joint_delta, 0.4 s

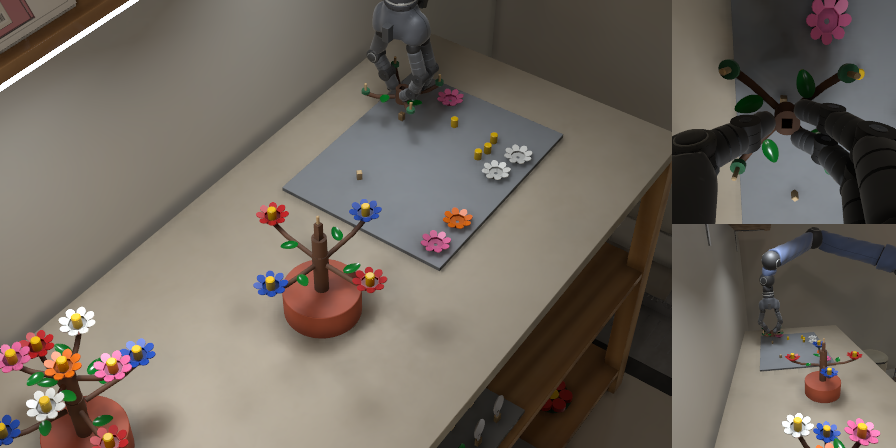R joints 117 45 -128 91 -72 20 -32, 825 -417 96, -2 1 -100, -96 27 2, 16, tips 0 -20 177, 15 19 178, -15 18 178. Torso joints 551. Base. Camera 306 1153 1390, 27 -65 -71, -93 -36 -3

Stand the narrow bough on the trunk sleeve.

R541484526542463528559485t500506498i500496499m500496499 B500500500
